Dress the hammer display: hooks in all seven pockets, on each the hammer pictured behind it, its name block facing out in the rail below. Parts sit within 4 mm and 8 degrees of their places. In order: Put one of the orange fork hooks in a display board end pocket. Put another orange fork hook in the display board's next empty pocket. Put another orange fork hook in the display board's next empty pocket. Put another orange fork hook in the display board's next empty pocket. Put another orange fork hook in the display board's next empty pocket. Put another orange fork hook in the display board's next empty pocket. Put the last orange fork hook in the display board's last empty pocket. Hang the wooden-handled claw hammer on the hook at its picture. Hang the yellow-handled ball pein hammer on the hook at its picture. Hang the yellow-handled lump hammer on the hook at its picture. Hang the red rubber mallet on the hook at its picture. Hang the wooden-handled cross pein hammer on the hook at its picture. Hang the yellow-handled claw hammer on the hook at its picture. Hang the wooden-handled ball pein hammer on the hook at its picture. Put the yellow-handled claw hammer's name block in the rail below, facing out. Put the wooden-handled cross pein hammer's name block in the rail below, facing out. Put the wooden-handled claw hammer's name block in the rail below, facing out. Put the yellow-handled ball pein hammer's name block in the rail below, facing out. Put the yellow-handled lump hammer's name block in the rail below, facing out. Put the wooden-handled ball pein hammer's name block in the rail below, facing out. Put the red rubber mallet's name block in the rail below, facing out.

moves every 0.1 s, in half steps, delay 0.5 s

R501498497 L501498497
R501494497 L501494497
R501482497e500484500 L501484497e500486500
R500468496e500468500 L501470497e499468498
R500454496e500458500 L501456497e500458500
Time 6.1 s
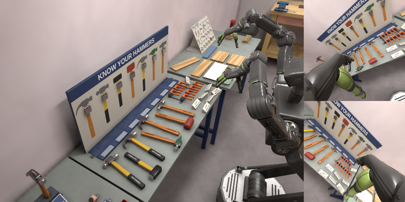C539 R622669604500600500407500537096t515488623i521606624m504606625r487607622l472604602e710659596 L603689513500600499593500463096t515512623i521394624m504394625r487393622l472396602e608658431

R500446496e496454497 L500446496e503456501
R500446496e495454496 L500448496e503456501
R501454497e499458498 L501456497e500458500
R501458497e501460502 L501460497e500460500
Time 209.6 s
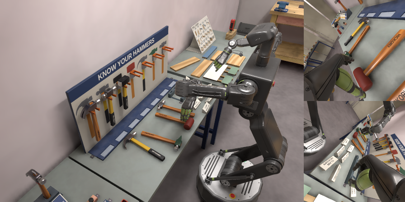C539 R629748658471594519446500416017t515525624i516569625m506544575r490540566l479539560e720681648 L556776548512599490564500577096t515512623i521394624m504394625r487393622l472395602e540693512

hold
hold
hold
hold
hold
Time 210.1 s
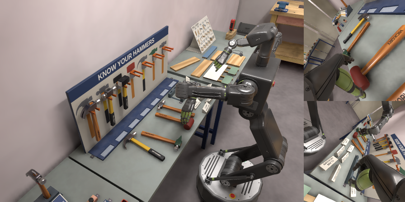C539 R629748658471594519446500416017t515525624i516569625m506544575r490540566l479539560e720681648 L556779548512599490563500577096t515512623i521394624m504394625r487393622l472395602e540695513

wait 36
L499510494
L499522489497500499500
L500528491
L502528495
L501528497
L501528497
L501528497
L501524497
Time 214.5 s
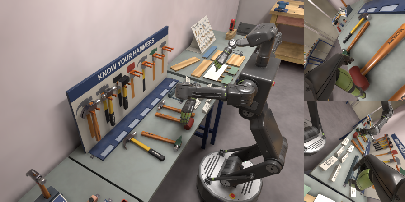C539 R629748658471594519446500416017t515525624i516569625m506544575r490540566l479539560e720681648 L556782547512599489563501577096t515512623i521394624m504394625r487393622l472395602e541698513

L501514497
hold
hold
hold
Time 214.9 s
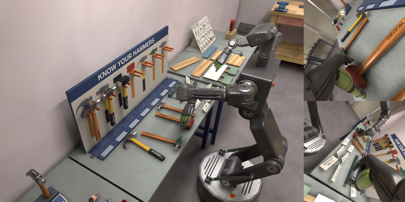C539 R629748658471594519446500416017t515525624i516569625m506544575r490540566l479539560e720681648 L556789547512599489563501577096t515512623i521394624m504394625r487393622l472395602e542702514

hold
hold
hold
hold
Lt500490501i500505501m500505500r500505500l500504502
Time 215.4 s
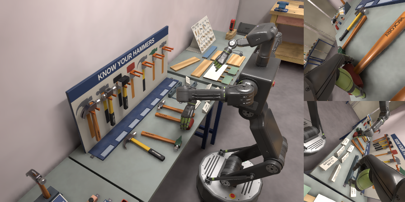C539 R629748658471594519446500416017t515525624i516569625m506544575r490540566l479539560e720681648 L556792547512599489563501577096t515512623i521394624m504394625r487393622l472395602e542703514

hold
Lt499493501i500507501m500506500
Lt499500500i500506500m500505500r500503499
Lt499501501i500505500m500506500r500504499
Li500504500m500506501r500504500l500497499
Li500505500m500500501r500506500l500496498
Lt500498500i500505500r500506500
